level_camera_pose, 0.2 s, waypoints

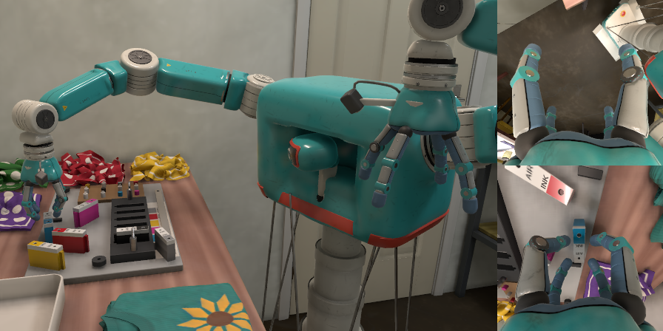R -444 405 905, 0 100 0, -94 0 34, 42, tips 0 -28 123, 28 0 123, 0 27 123, -28 0 123. L 216 187 524, 0 100 -1, -64 1 77, 126, tips 0 73 123, 73 0 123, 0 -73 123, -73 0 123. Base. Camera 488, 1 30 95, 100 -3 0
R389601476500600500406500534042t500500500i500500500m500500500r500500500 L554547381500600499436501577126t500500500i500500500m500500500r500500500 B500500500

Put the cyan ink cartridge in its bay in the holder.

R389602476500600500406500534042
